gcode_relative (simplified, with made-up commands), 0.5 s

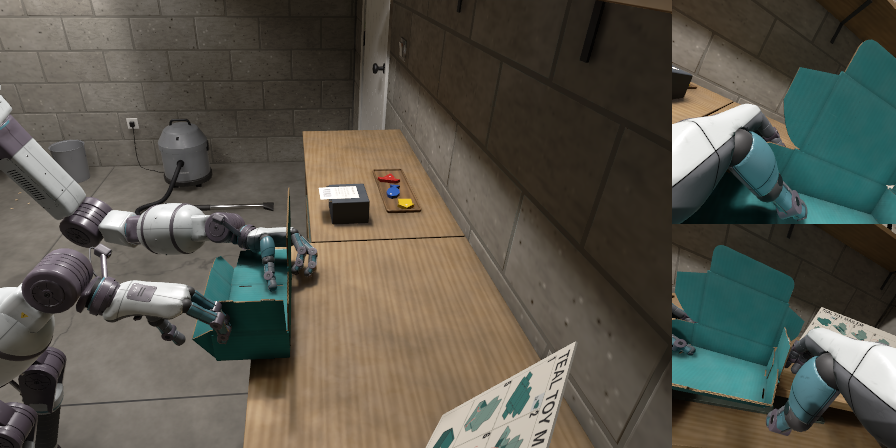R 645 -270 946, 41 12 -90, 90 -23 38, 80, tips 22 8 153, 29 109 154, 6 108 154. L 829 -27 897, 37 -85 -37, -92 -26 -31, 55, tips 23 8 153, 29 -55 144, 6 -80 154. Base. Camera 835 -928 1568, 8 85 -51, 100 -9 1

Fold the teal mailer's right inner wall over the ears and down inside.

T1 G91 G1 X0.7 Y11.1 Z-9.9 A-2.3 B-9.5 C-12.9 S79.3
T1 M100 (index) 0.6 0.3 1.0
T2 G91 G1 X0.0 Y0.0 Z0.0 A0.0 B0.0 C0.0 S71.1
